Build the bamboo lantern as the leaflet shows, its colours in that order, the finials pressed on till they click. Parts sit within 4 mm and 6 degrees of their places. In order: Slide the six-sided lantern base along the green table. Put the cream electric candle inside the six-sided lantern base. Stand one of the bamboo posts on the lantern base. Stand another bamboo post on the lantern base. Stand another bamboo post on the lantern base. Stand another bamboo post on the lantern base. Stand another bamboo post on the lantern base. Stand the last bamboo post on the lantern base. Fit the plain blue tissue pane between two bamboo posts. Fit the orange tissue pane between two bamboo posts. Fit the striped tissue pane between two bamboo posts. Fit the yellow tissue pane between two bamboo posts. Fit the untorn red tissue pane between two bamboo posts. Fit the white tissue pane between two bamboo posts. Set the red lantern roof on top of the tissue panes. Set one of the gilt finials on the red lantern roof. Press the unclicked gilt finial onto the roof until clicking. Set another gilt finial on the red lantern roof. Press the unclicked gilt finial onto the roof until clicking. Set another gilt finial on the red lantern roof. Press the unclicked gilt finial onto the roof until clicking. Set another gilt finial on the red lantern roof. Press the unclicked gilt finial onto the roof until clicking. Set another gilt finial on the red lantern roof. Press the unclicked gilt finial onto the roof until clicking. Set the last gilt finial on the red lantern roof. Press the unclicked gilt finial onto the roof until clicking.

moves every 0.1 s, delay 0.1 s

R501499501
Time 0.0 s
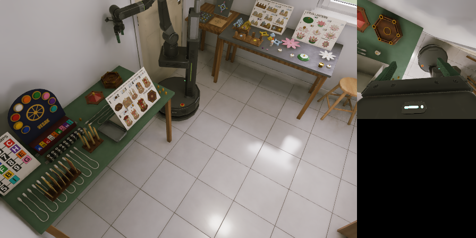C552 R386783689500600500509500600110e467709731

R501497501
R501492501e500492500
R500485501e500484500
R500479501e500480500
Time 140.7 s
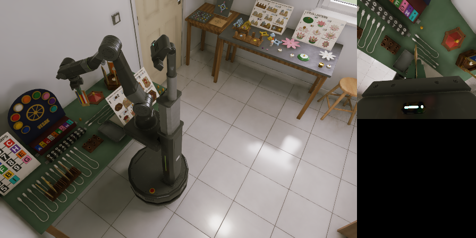C552 R340786535500600499479501598003e417681509

R505495564501487500500
R505495564501487500500
R504495564501487500500
R504495564501487500500
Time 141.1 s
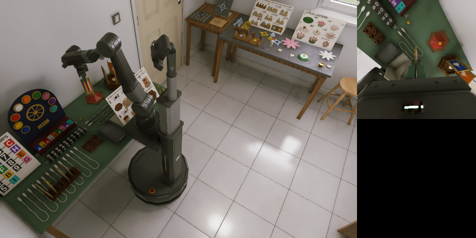C552 R343784567500600499457501590003e412684522

R505495564501487500500
R505495564501487500500
R505495564500488500500
R505495564500488500500
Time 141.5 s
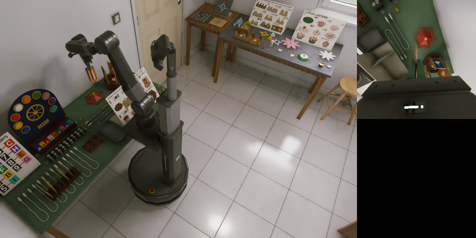C552 R344782596500600499440501580003e406689535

R505495563501487501500
R505495562501487501500
R505495562501487500500
R505495563501487500500
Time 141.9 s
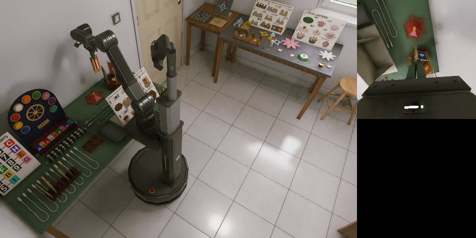C552 R346780620500600499427500569003e402696547

R505495561501488500500
R505496556501488500500
R504504541501490500500
R502510525501492500500
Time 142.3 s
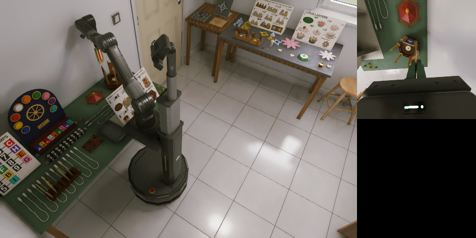C552 R348780648500600499415501552003e395713569

R501507510
R500502501500499501500
hold
hold
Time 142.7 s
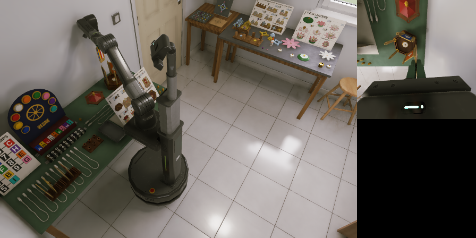C552 R348782651500600500413500549003e394716571

hold
hold
hold
R500498496
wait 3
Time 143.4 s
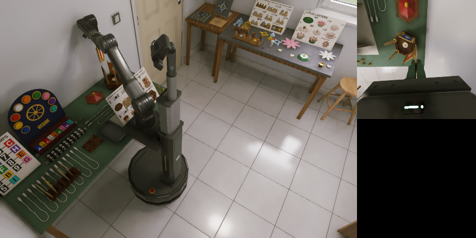C552 R348781651500600500413500549003e395715570

hold
hold
R501499499
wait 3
R502513498
R503528497
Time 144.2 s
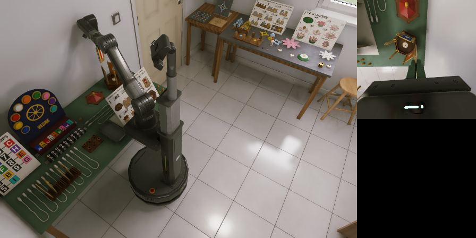C552 R348784651500600499413500549003e395716571

R504544497
R505554497
R506557496
R505552496
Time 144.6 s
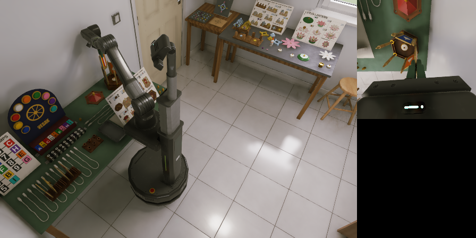C552 R350803650500600499413500549003e394718572

R504539497
R503525498
R502517498
R501514499
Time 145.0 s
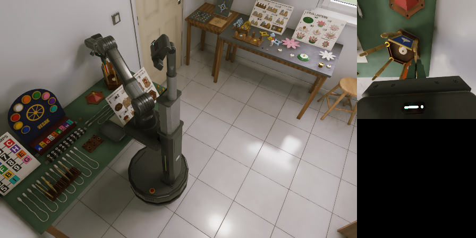C552 R351820649500600499413500549003e392722575

R500513499
R500512499
R500507499
hold
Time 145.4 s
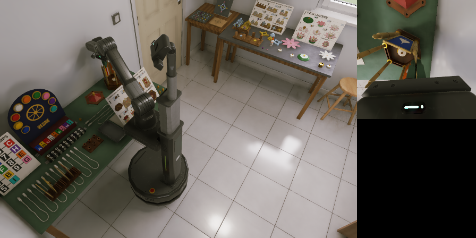C552 R351826649500600499413500549003e391724576

hold
R500500499501500500516
hold
R501500499500500500500
hold
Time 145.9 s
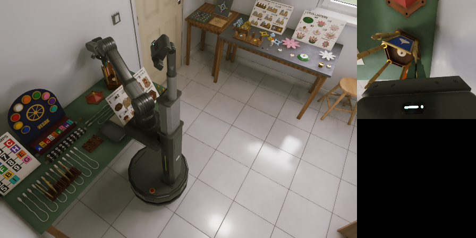C552 R351826649500600500413500549003e391725576

R500499499
hold
hold
hold
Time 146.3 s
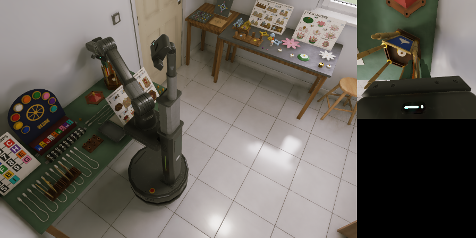C552 R351826649500600500413500549019e391725576

R501485499
R500469497500501500504
R499457488500505500500
R496456476500510500500
